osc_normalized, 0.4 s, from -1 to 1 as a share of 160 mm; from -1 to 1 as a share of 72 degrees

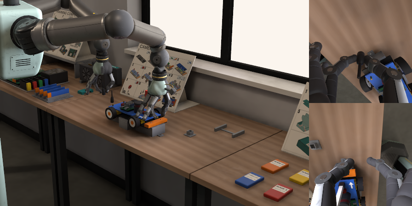R 531 -355 928, 0 0 -100, -97 -26 0, 25, tips 0 -22 144, 23 102 129, 0 21 147, -23 101 131. L 479 115 904, 2 4 -100, 92 -39 0, 9, tips 0 14 144, 23 -82 144, 0 -13 146, -23 -77 145. Base. Camera -363 -1998 1623, 44 83 -33, 88 -47 0

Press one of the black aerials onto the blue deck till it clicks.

[0.000, -0.002, -0.001, 0.000, 0.000, 0.000, 0.60, 0.000, 0.000, 0.000, 0.000, 0.000, 0.000, 0.000, 0.000, 0.000, 0.000, 0.000, 0.000, 0.007, -0.175, 0.026, 0.009, 0.013, -0.339, 1.00, 0.000, 0.000, 0.000, 0.000, 0.000, 0.000, 0.000, 0.000, 0.000, 0.000, 0.000, 0.000, 0.000, 0.000, 0.000]
